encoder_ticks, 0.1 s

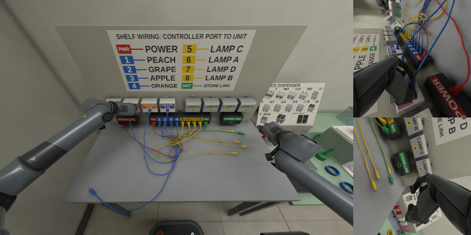R joints -31 66 4 128 6 -48 27, 474 -470 142, 26 -53 -81, 96 21 17, 16, tips 17 24 108, 26 69 109, 6 43 74, -13 40 66. L joints 24 61 -27 109 66 -42 -68, 657 245 165, 76 12 -64, -8 99 9, 1, tips 17 -32 108, 25 -55 109, 6 -45 63, -14 -43 57. Torso joints 704. Base. Camera 129 -2 622, 72 -2 -70, -3 -100 0
1694,2801,2099,3503,2122,1507,2358,16,17,24,108,26,69,109,6,43,74,-13,40,66,2317,2737,1746,3293,2801,1572,1270,1,17,-32,108,25,-55,109,6,-45,63,-14,-43,57,704,0,0,2048

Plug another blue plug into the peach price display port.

1694,2801,2099,3503,2121,1508,2358,16,17,24,108,26,69,109,6,44,74,-13,40,66,2311,2740,1748,3302,2793,1575,1276,0,21,-52,97,23,-37,95,6,-45,63,-14,-43,57,704,0,0,2048
